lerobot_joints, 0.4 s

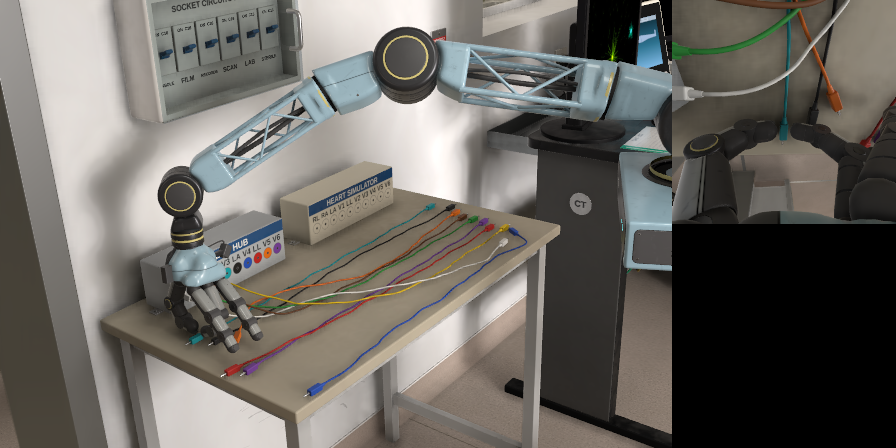R joints -1 75 29 50 -25 61 -133, 925 230 14, -5 11 -99, -91 40 9, 15, tips 0 -21 158, 30 124 157, 0 18 160, -30 124 157. Torso joints 568. Base. Camera 260 1490 799, 27 -88 -38, -96 -27 -6
{"j1.pos": -1.2, "j2.pos": 75.2, "j3.pos": 29.4, "j4.pos": 50.1, "j5.pos": -25.1, "j6.pos": 61.1, "j7.pos": -132.9, "grip.pos": 10, "thumb_x.pos": 0.0, "thumb_y.pos": -20.6, "thumb_z.pos": 157.7, "index_x.pos": 30.3, "index_y.pos": 124.4, "index_z.pos": 157.0, "middle_x.pos": 0.0, "middle_y.pos": 18.0, "middle_z.pos": 160.0, "ring_x.pos": -30.3, "ring_y.pos": 124.4, "ring_z.pos": 156.9, "t1.pos": 567.8, "forward.pos": 0.0, "left.pos": 0.0, "turn_left.pos": 0.0}

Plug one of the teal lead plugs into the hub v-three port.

{"j1.pos": -1.3, "j2.pos": 75.8, "j3.pos": 29.2, "j4.pos": 49.9, "j5.pos": -25.2, "j6.pos": 60.7, "j7.pos": -133.0, "grip.pos": 10, "thumb_x.pos": 0.0, "thumb_y.pos": -20.7, "thumb_z.pos": 157.6, "index_x.pos": 30.3, "index_y.pos": 124.3, "index_z.pos": 157.0, "middle_x.pos": 0.0, "middle_y.pos": 17.5, "middle_z.pos": 160.0, "ring_x.pos": -30.3, "ring_y.pos": 125.2, "ring_z.pos": 157.3, "t1.pos": 567.8, "forward.pos": 0.0, "left.pos": 0.0, "turn_left.pos": 0.0}
